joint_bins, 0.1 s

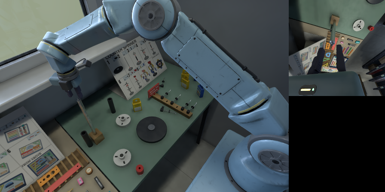R joints -5 50 28 68 -46 80 -109, 657 207 320, 0 0 -100, -87 -50 0, 33. Torso joints 573. Base. Camera 126 354 738, 54 -49 -69, -73 -68 -8

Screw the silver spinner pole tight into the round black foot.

128 131 128 131 129 122 132 115 128 128 128 128
